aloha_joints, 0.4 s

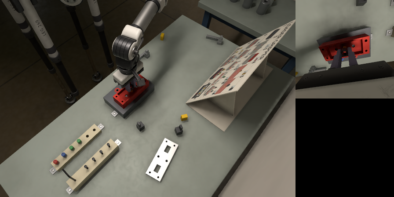R joints -49 96 91 122 85 86 107, 635 -88 91, -1 1 -100, -1 -100 -1, 20. Torso joints 671. Base. Camera 1019 -389 823, -35 36 -87, 74 67 -2
[-0.847, 1.679, 1.593, 2.137, 1.481, 1.505, 1.863, 0.18, 0.671, 0.000, 0.000, 0.000]

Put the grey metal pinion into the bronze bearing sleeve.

[-0.844, 1.672, 1.607, 2.133, 1.493, 1.498, 1.863, 0.00, 0.670, 0.000, 0.000, 0.000]
